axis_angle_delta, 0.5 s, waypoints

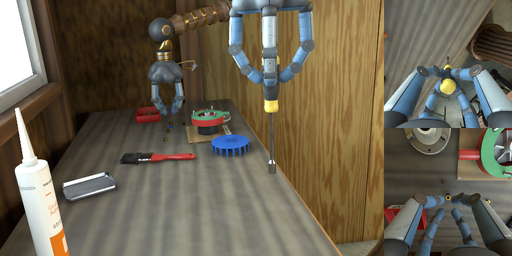R 742 -440 1019, 1 0 -100, 78 63 1, 31, tips 0 -25 179, 25 0 179, 0 25 179, -25 0 179. L 617 249 1250, 0 0 -100, -38 -92 0, 26, tips 0 23 177, 22 0 178, 1 -23 178, -21 0 178. Base. Camera 863 868 1383, -14 -94 -32, -98 18 -9

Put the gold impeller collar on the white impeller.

right position: 0.0 0.1 -4.9; rotation: 0.29 0.93 0.24 0.3; gripper: 3.1; thumb: 0.0 0.0 0.0; index: 0.0 0.0 0.0; middle: 0.0 0.0 0.0; ring: 0.0 0.0 0.0
left position: 0.0 0.0 0.0; gripper: 1.2; thumb: 0.2 -1.6 -0.9; index: -1.8 -0.3 -0.9; middle: 0.2 2.4 -1.4; ring: 1.5 0.1 -0.8
base: 0.0 0.0 0.0
